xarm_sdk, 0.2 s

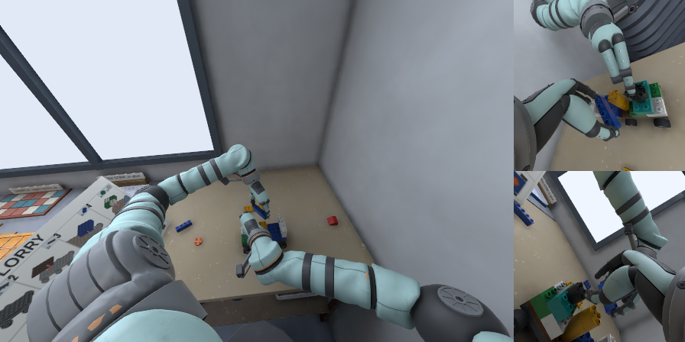R 331 321 126, 41 41 -81, 29 78 55, 16, tips 13 18 104, 13 57 105, 5 36 62. L 394 319 129, 0 0 -100, 12 99 0, 40, tips 13 -4 104, 13 -75 105, 5 -38 53. Base. Head 40 35. Camera 105 60 623, 58 52 -63, 64 -77 -5
right.set_servo_cartesian([331.3, 320.7, 126.1, 145.9, 11.6, 151.6])
right.set_gripper_position(171)
right.move_thumb(12.5, 17.5, 104.3)
right.move_index(12.8, 56.6, 105.3)
right.move_middle(5.1, 36.2, 62.0)
left.set_servo_cartesian([394.4, 318.7, 128.7, 179.8, -0.1, 173.4])
left.set_gripper_position(420)
left.move_thumb(13.2, -3.9, 104.3)
left.move_index(12.9, -74.7, 105.4)
left.move_middle(5.4, -37.9, 53.0)
base.move(0.0, 0.0, 0.0)
head.move(40.0, 35.0)

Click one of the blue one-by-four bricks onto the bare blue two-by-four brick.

right.set_servo_cartesian([331.2, 320.5, 126.0, 145.9, 11.6, 151.6])
right.set_gripper_position(110)
right.move_thumb(12.5, 21.5, 104.3)
right.move_index(12.8, 51.6, 105.3)
right.move_middle(5.1, 36.2, 62.1)
left.set_servo_cartesian([396.2, 304.6, 134.0, 179.8, -0.1, 164.4])
left.set_gripper_position(260)
left.move_thumb(14.3, -19.4, 103.6)
left.move_index(13.6, -59.9, 105.2)
left.move_middle(5.4, -38.0, 52.9)
